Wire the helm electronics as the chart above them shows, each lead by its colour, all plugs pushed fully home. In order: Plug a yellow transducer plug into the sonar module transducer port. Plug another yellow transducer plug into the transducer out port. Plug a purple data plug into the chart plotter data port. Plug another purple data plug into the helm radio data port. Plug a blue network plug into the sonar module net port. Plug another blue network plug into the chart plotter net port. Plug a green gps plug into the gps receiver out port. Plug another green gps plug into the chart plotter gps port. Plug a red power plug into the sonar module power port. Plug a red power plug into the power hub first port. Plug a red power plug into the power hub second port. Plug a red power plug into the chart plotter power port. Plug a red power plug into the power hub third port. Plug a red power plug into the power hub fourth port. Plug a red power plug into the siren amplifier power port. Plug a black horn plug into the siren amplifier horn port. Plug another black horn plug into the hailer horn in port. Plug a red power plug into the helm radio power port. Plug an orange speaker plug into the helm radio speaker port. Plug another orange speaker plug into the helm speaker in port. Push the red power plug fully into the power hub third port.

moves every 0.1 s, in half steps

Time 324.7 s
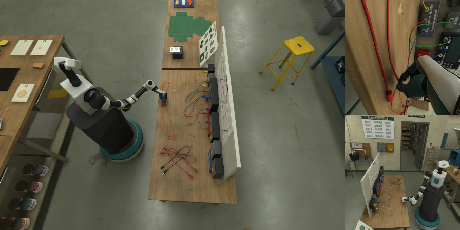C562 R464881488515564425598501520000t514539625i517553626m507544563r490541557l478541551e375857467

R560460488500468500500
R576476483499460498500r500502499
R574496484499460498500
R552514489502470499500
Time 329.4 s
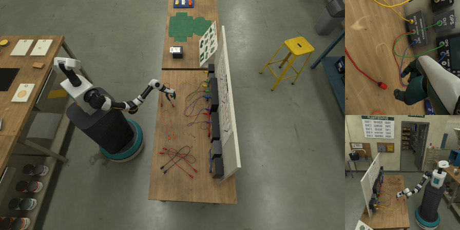C562 R483867486517587453594500533019t515523624i515571625m506543574r490540566l478539559e392852458

R501514494485494494500
R500532490473488488500
R500546484465482485500
R499552483463480483500
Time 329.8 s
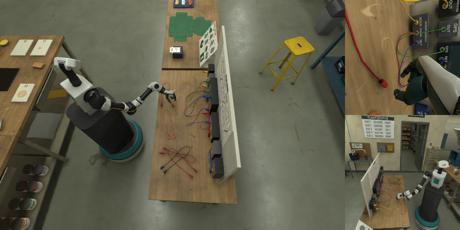C562 R484873483528575440591500542019t515523624i515571625m506543574r490540566l478539559e388855457

R499548486469484487500
R500542490478490489500
R499532496
R497526497497498497500
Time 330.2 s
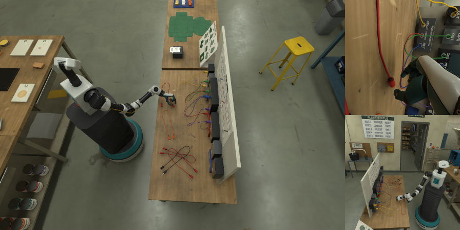C562 R485882481536564433588500547019t515523624i515571625m506543574r490540566l478539559e384858455

R497524500
R497524500
R497518500500500500500
R497510500
